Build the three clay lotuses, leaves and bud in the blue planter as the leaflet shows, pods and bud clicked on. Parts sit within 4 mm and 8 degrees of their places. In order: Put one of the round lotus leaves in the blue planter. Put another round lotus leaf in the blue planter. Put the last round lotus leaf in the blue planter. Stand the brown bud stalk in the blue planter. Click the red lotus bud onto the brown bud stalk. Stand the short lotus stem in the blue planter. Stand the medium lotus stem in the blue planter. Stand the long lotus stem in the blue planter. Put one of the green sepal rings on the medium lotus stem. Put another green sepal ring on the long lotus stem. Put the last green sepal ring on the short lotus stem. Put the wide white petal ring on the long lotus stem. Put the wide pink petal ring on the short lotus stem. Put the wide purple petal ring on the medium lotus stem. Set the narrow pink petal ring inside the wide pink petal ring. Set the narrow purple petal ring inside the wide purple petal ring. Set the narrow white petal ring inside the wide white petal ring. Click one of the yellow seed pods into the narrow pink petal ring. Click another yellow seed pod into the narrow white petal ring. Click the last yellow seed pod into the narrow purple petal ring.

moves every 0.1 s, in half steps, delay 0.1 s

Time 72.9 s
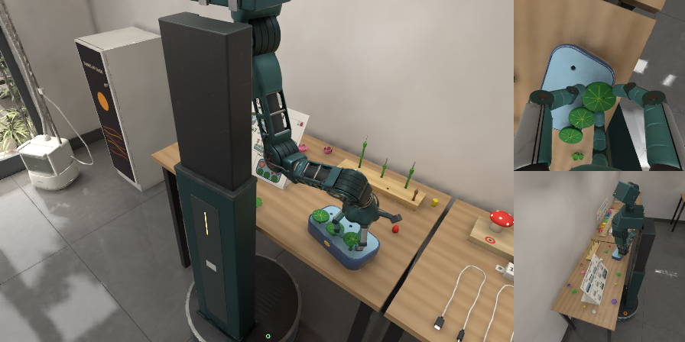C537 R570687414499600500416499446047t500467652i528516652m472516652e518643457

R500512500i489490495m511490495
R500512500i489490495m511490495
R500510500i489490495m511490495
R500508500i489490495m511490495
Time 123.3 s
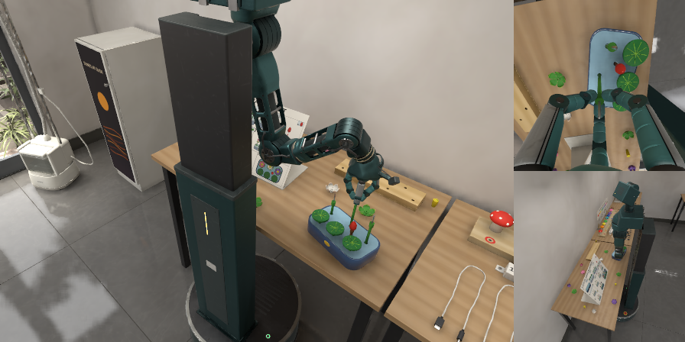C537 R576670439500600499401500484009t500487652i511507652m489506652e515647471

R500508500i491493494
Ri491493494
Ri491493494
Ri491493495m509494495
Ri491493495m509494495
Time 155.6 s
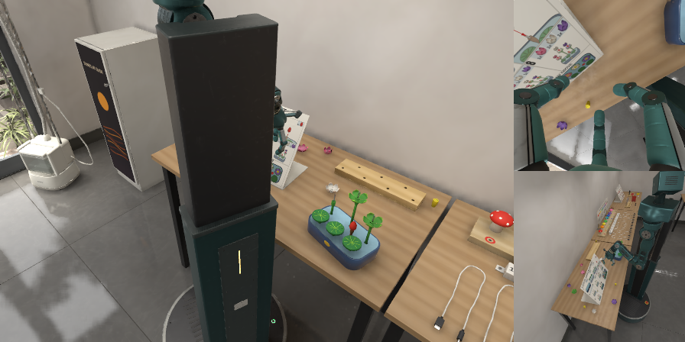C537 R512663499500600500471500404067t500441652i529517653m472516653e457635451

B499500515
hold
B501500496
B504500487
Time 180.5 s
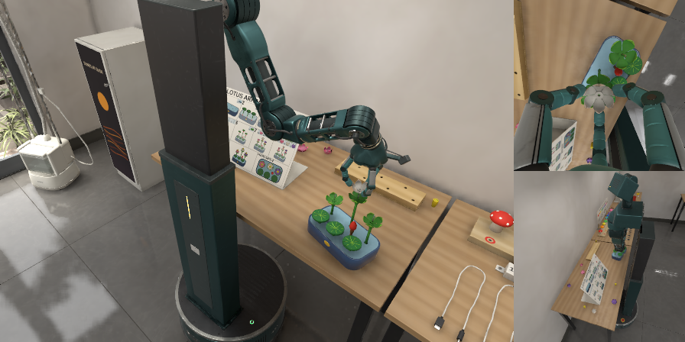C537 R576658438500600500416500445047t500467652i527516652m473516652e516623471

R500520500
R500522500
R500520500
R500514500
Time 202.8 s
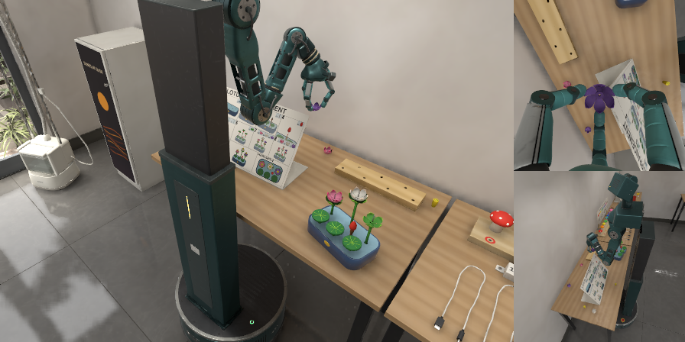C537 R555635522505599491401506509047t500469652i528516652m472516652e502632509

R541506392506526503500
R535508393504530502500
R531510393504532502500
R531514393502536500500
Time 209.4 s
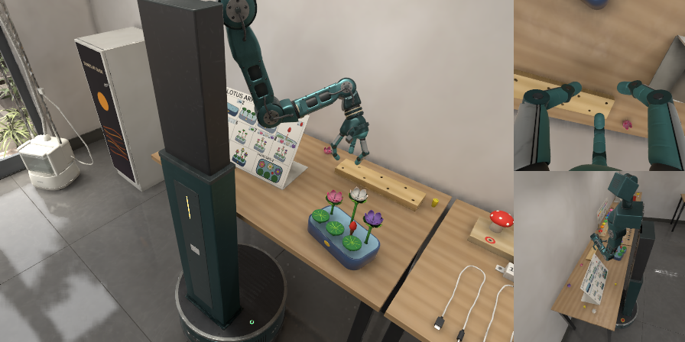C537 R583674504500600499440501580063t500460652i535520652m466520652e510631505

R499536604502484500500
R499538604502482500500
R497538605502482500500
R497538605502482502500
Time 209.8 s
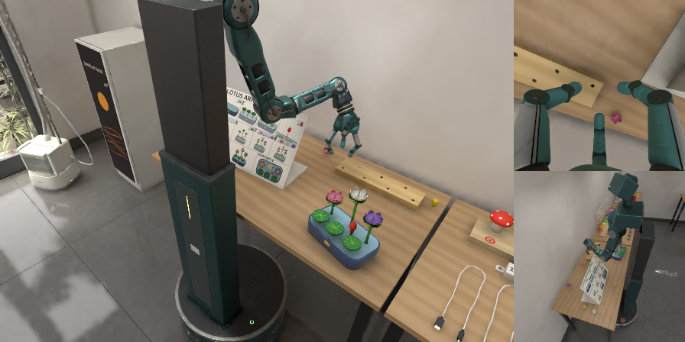C537 R583682526500600499430501572063t500460652i535520652m466520652e511630512

R497538605502482502500
R497538605502482500500
R498538600502482500500
R498536595502484500500
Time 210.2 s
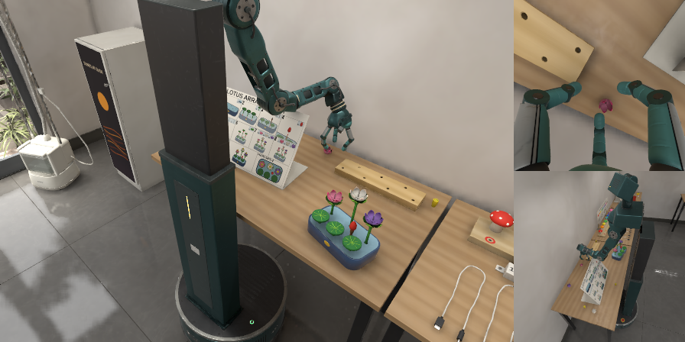C537 R582690549499600499421500561063t500460652i535520652m466520652e515626522

R496536577502486498500
R497534556502488498500
R499528534
R499520516
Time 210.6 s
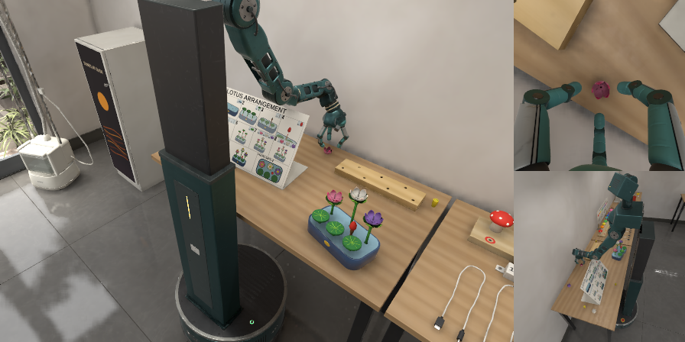C537 R582698562500600499416500555063t500460652i535520652m466520652e519621530

R500510504500498500500
hold
hold
hold
R498506500t500502500i498499500m502499500
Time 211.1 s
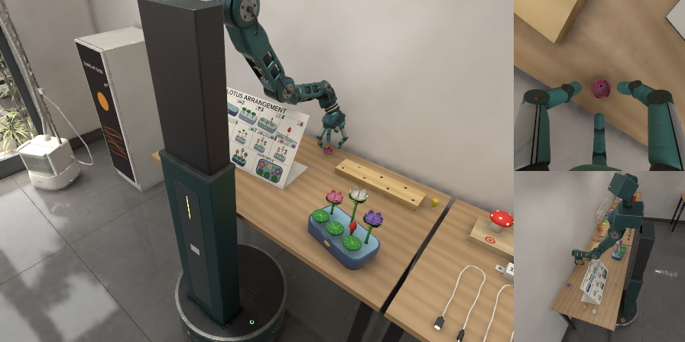C537 R582699562500600499416500554063t500460652i535520652m466520652e520621531

R498516498t500508500i493496500m507496500
R496526496502500500500t500512500i490494500m510494500
R496532496t500512500i490494500m510494500
R496528498t500502500i499499500m501499500
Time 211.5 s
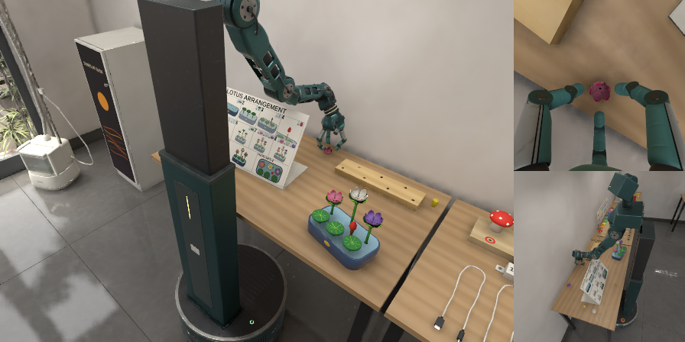C537 R581703562500600500416500554046t500469652i528516652m473516652e520620531

R498518500t500504499i494497498m506497498
R500510500t500502500i498499500m502499500
Rt500504500i497498500m503498500
Ri498499501m502499501
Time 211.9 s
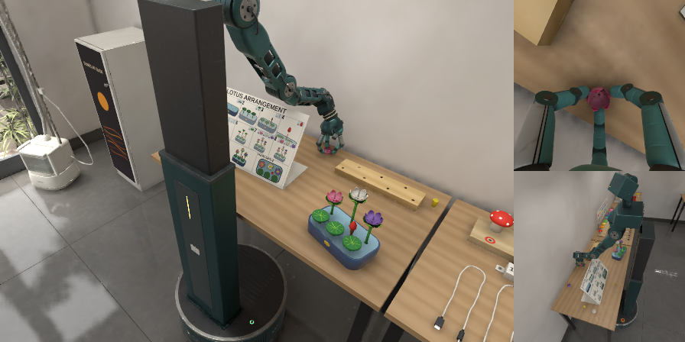C537 R581707562500600500416500554036t500474652i523513652m477513652e522619532

Ri498499499m502499499
Rt500504498i494496497m506497497
Rt500508496i490494495m510494495
Ri491495496m509495496
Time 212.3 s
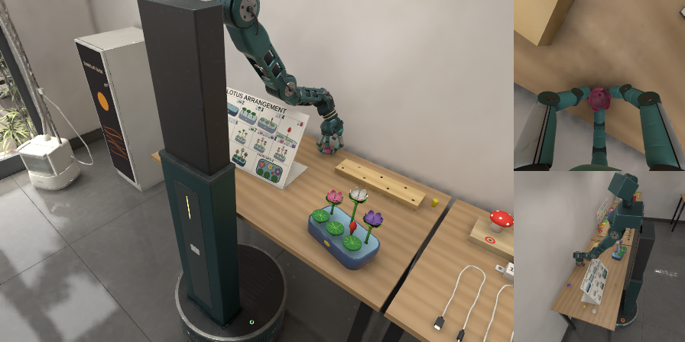C537 R581707562500600500416500554033t500475652i522513651m478512651e522619532

Rt500507498
R500494500t500506498
R500484500
R500470496
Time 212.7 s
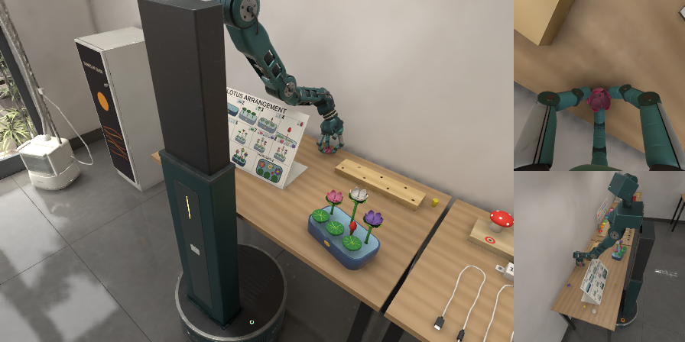C537 R581705562500600500416500554033t500476652i522512651m478512651e521620531

R499458488500504500500
R495452468500512500500
R492448447500518502500
R490450425498524504500
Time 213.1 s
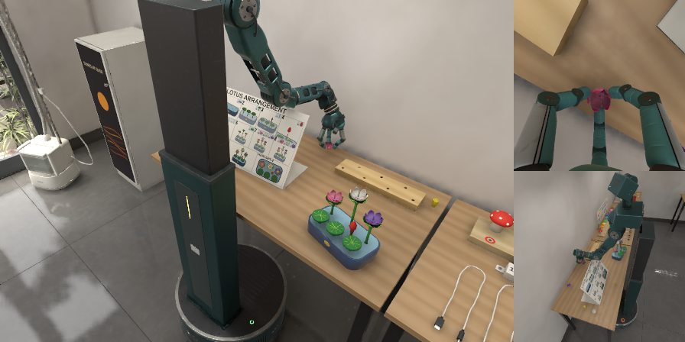C537 R580695555500600500420500560033t500476652i522512651m478512651e515625525

R489456411498528502500
R488460403498528500500
R486464401500528500500
R486466399500528500500
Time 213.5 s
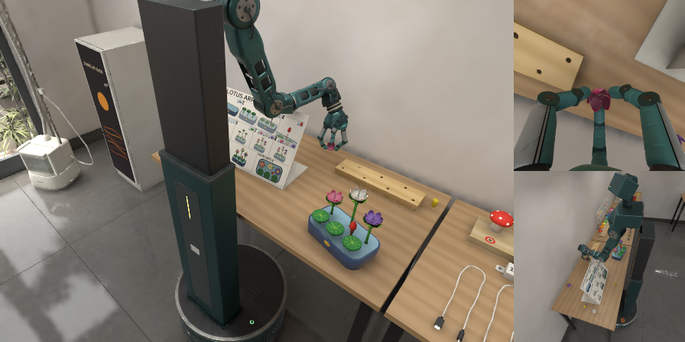C537 R577686535499600501434499575033t500476652i522512651m478512651e509630515

R484468399498528500500
R484470399498526500500
R484472399498526500500
R484474401498528500500
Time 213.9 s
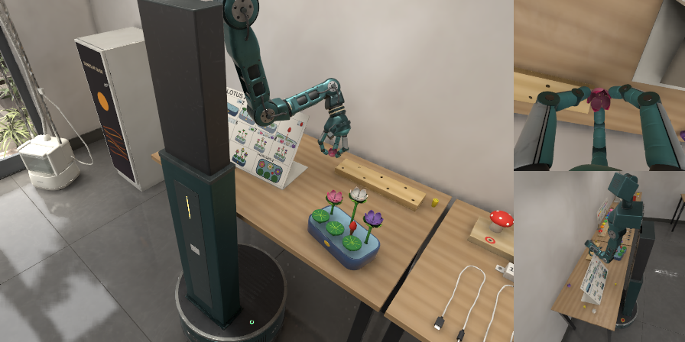C537 R574679513500600501451499587033t500476652i522512651m478512651e504632507

R484474401498528500500
R482472399500526500500
R482472399500526500500
R482474399498526500500
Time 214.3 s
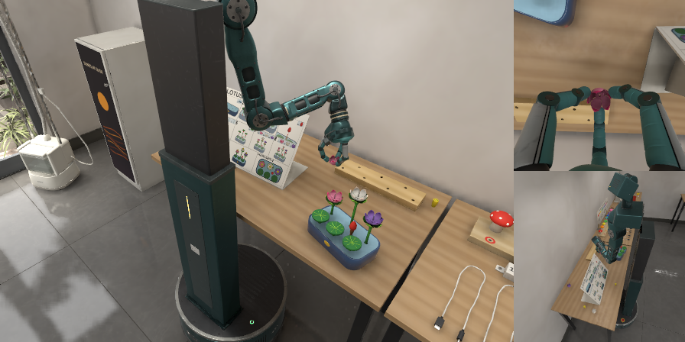C537 R570673492500600502469499595033t500476652i522512651m478512651e501633502

R482474401498526500500
R482474399498526500500
R484474399498526500500
R484478405498526500500
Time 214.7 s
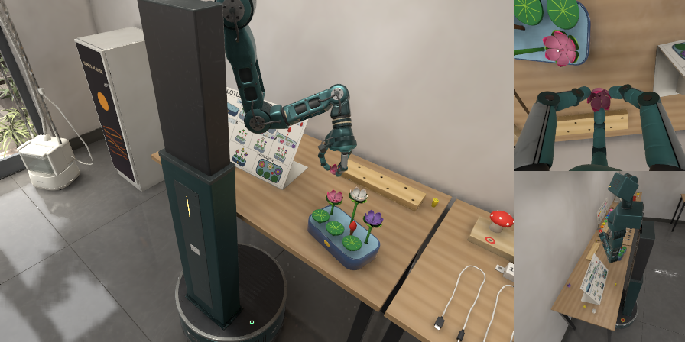C537 R566668470501600501488499599033t500476652i522512651m478512651e502633497

R487480415498524500500
R488490431498518502500
R492500447498514502500
R495508466498508500500
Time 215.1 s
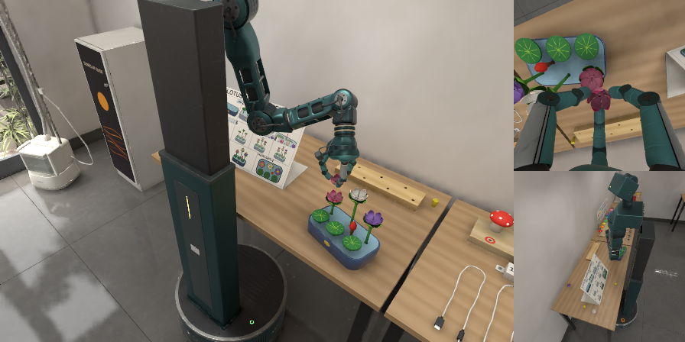C537 R563666455500600501503499600033t500476652i522512651m478512651e506632492

R497510484498504500500
R500508496
hold
R500500502
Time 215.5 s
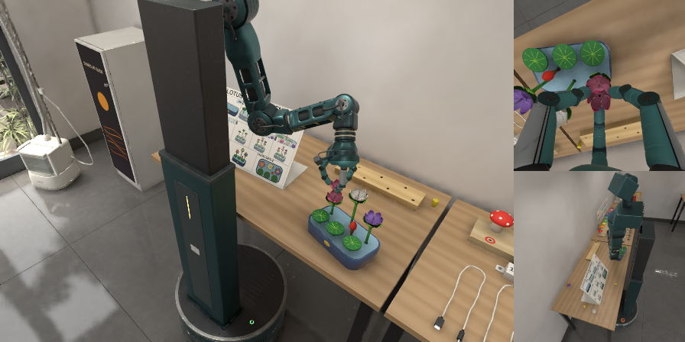C537 R563667452500600500504500600033t500476652i522512651m478512651e506632492

hold
hold
hold
R500506500
R502512498500502500500
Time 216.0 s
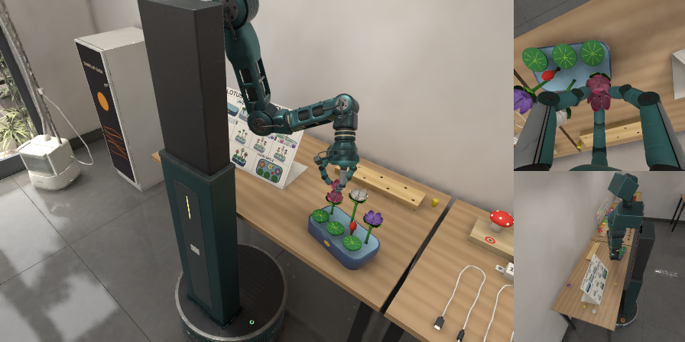C537 R563667453500600500504500600033t500476652i522512651m478512651e506632492

R502520498
R502522498
R500522500
R500520500
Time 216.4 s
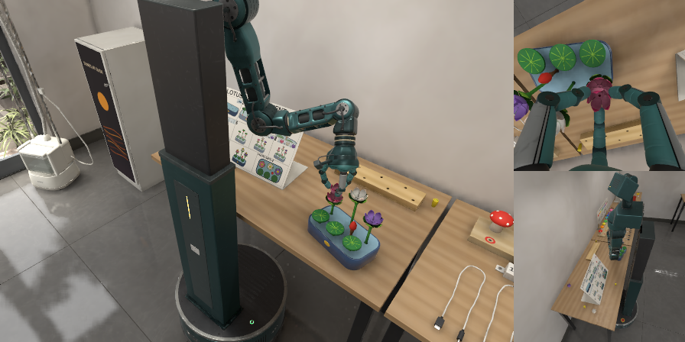C537 R563672452500600500505500600033t500476652i522512651m478512651e505632492

R500516500
R500514500
R500508500
hold
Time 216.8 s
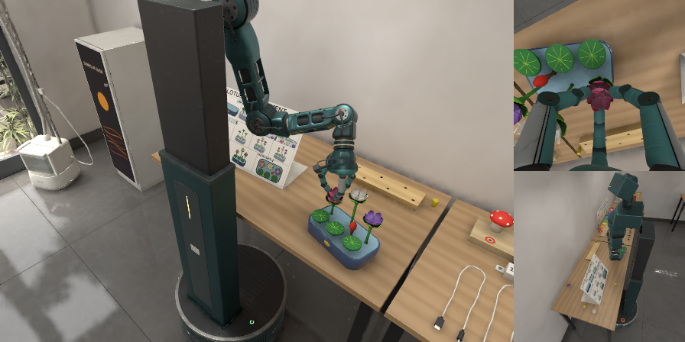C537 R563675452500600500505500600033t500476652i522512651m478512651e504632493

hold
Rt500505498i494496498m506496498
R500498500t500502499i498499499m502499499
Rt500499500i501500500m499500500
R500498500t500499500i501501500m499501500
R500492500t500498500i502501500m498501500
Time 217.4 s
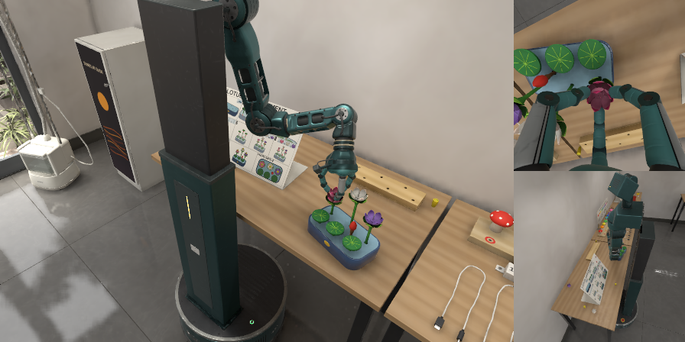C537 R563675452500600500505500600035t500475652i523513651m477513651e504632493

R500484502t500497500i502501500m498501500
R500468504t500493500i505503500m495503500
R497454510500496500500t500488501i510506501m490506501
R494450527500486500500t500489501
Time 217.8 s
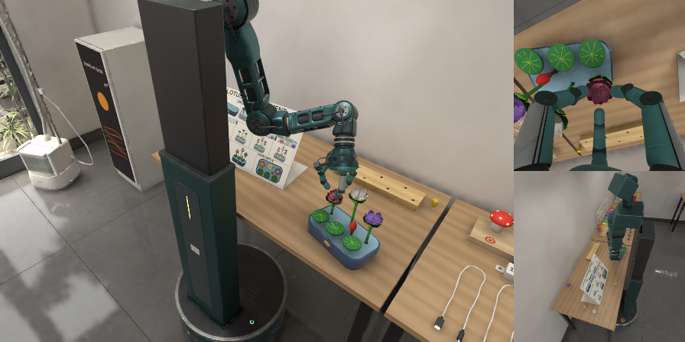C537 R563670453500600500505500600044t500469652i526515652m474515652e505632492

R490456547502478500500i507504501m493504501
R487464561502470500500t500497500
R486468569500464500500m498501500
R488472571500462502500
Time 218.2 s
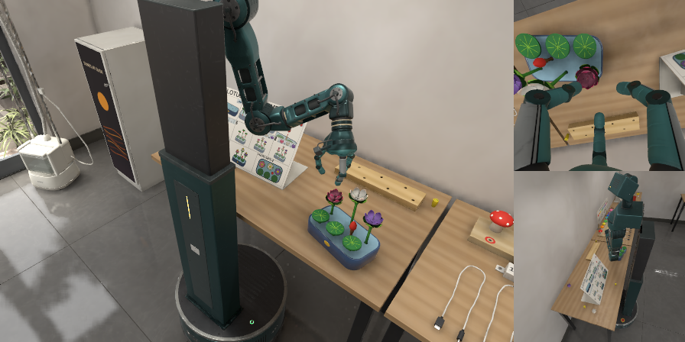C537 R561661463501600500487500599062t500460653i534520653m466520653e501633496

R488476569500462502500
R491476567500462500500
R493476567500462498500
R495474567500462498500
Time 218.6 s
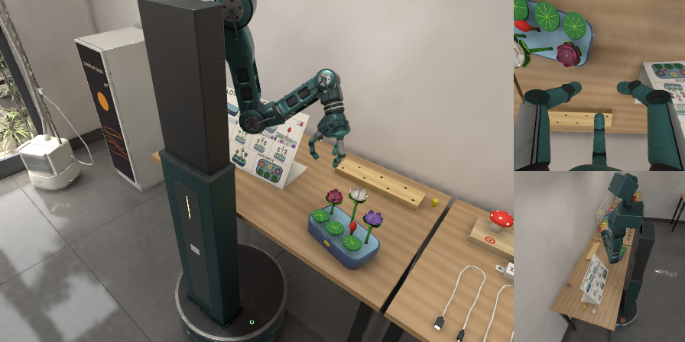C537 R559655478500600499459501591063t500460653i534520653m465520653e496634499

R495474567500462498500
R498474568500462498500
R500472568500462498500
R500472568500462500500
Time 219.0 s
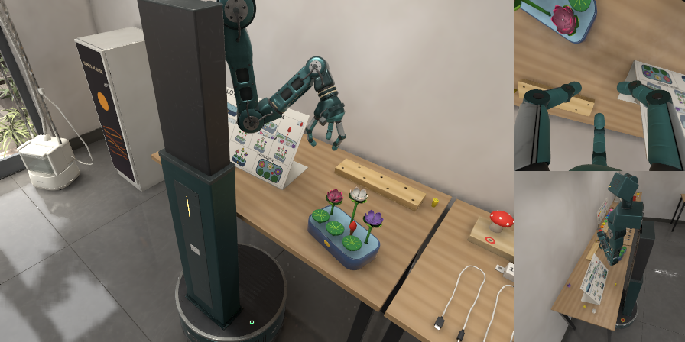C537 R558649493502600498435503576063t500460653i534520653m465520653e495634501

R500472570500462500500
R498474570500460498500
R496474573500460498500
R494474573500462500500
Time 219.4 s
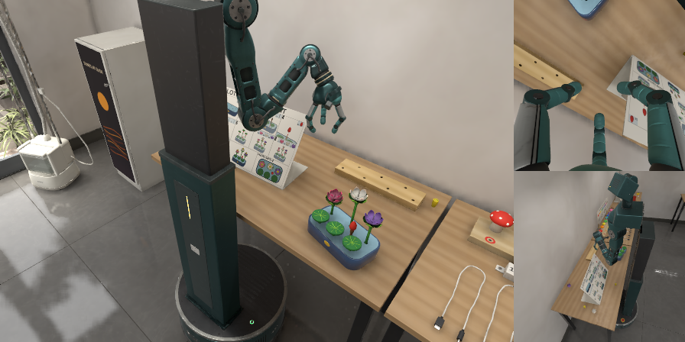C537 R558643508504600498416505554063t500460653i534520653m465520653e497633505

R494476575500462500500
R492480577500462500500
R490482579498462500500
R487488581498462500500
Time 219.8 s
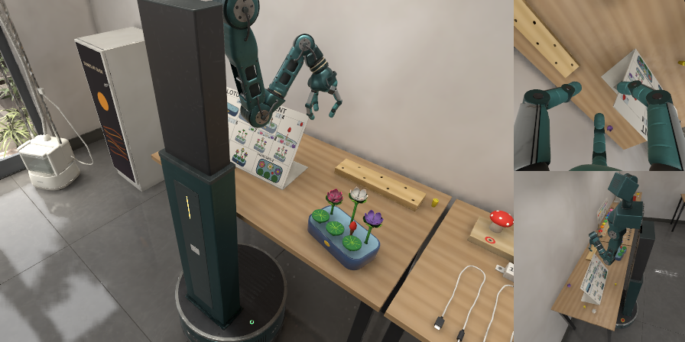C537 R556638524505600498404505528063t500460653i534520653m465520653e501632510

R485498584498462502500
R481510588500462502500
R478522594500462504500
R474540594500464504500
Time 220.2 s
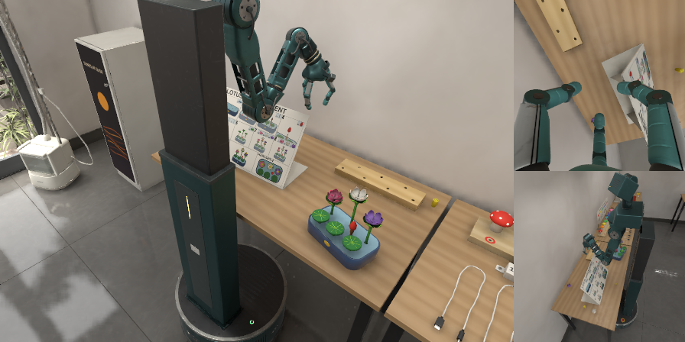C537 R553639543505600497400505499063t500460653i534520653m465520653e500632515

R471554593502468506500
R467564587502470506500
R467568583502472506500
R467572581504472504500
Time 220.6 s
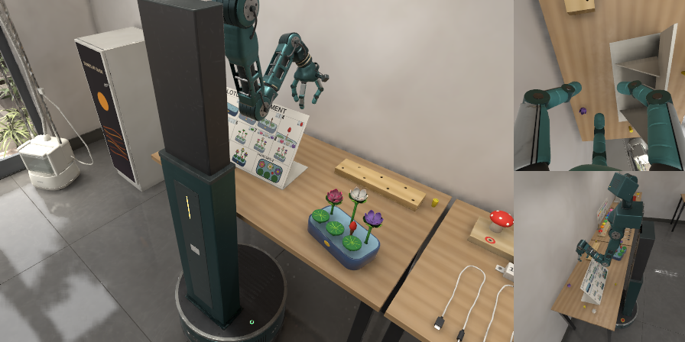C537 R546651562501600497403501475063t500460653i534520653m465520653e497632517

R466572579504472504500
R466574579504472502500
R468574579504470500500
R469574581504470500500
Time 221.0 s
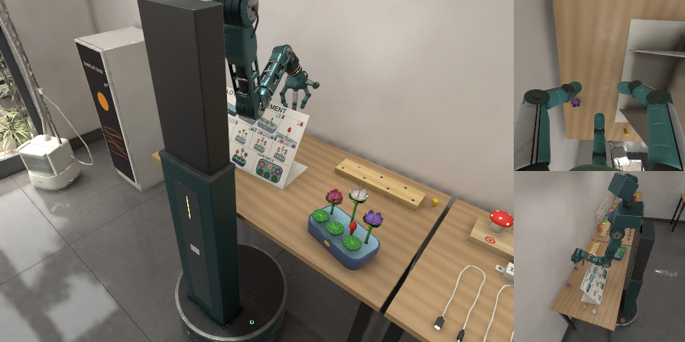C537 R539666580500600498411499455063t500460653i534520653m465520653e494632519

R471572583502470500500
R473570585502468500500
R477568586504468498500
R479566586504468500500
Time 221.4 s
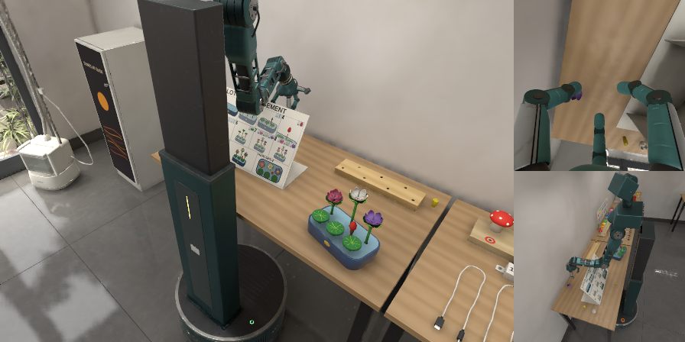C537 R533681598500600498424499435063t500460653i534520653m465520653e495629527

R481562582502470500500
R483556566502476500500
R488548547504484500500
R494536527504490500500
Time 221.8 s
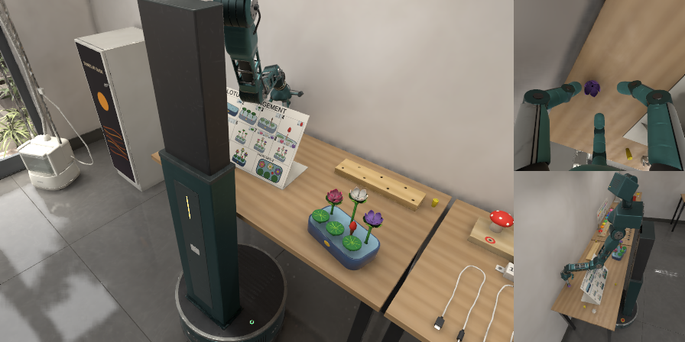C537 R528694613501600499438499421063t500460653i534520653m465520653e497624539

R501524512
R502512502
R502504500
hold
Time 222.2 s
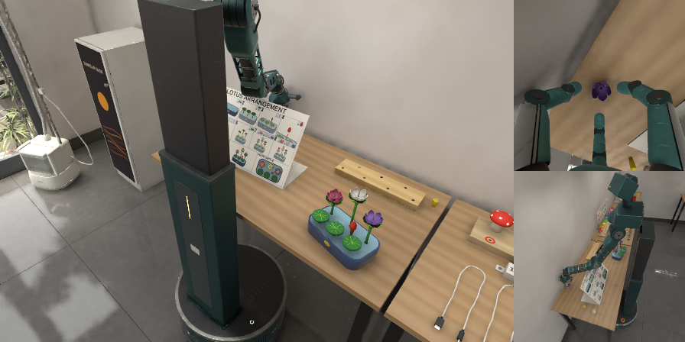C537 R528698616501600500440500420063t500460653i534520653m465520653e498623541

hold
R500504500t500503500i497498500m502499500
R498510498500500502500t500505500i495497500m504497500
R496516496t500505500
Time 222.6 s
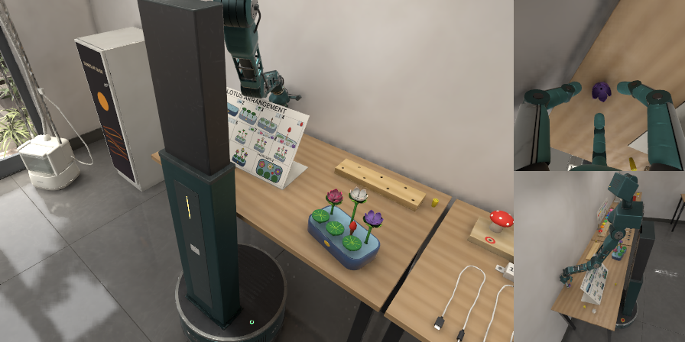C537 R528699616501600500440500420061t500461653i533519653m466520653e498623542

R494520495500498502500t500502499i498499499
R496524496t500506498i493496498m507496498
R498526498t500501500i499500500m501499500
R500522500
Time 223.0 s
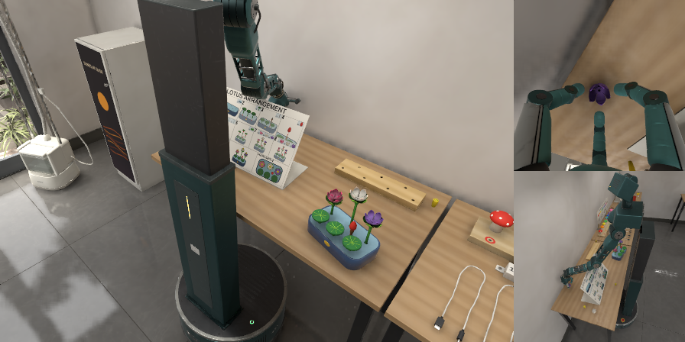C537 R527704615499600500441500419048t500467651i528516651m472516652e498622543

R500514500i503502501
hold
R500502500
hold
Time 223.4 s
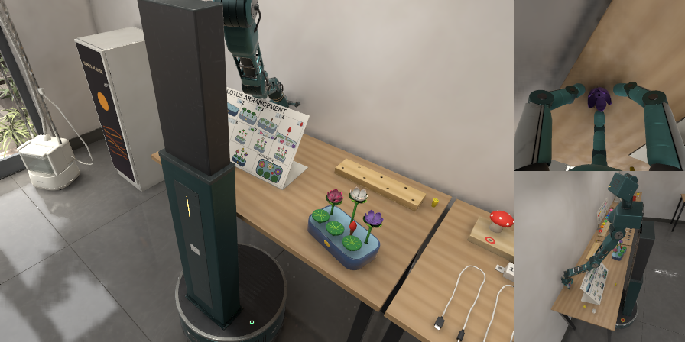C537 R527707615499600500441500419051t500466652i530517652m471517652e499621544

hold
Rt500503500i498499500m502499500
Rt500508500i493496500m507496500
Rt500501500i498499500m502499500
Rt500505499i493496498m507496498
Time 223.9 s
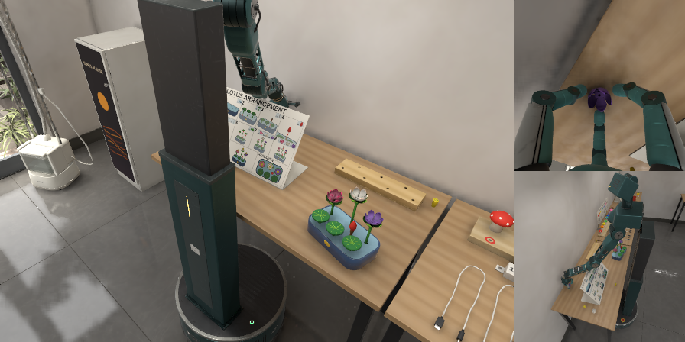C537 R527707615499600500441500419042t500471652i526515652m475515652e499621544

Rt500504500i497498500m503498500
Ri496498500m504498500
Rt500503501i498499501m502499501
Rt500501499i498499499m502499499
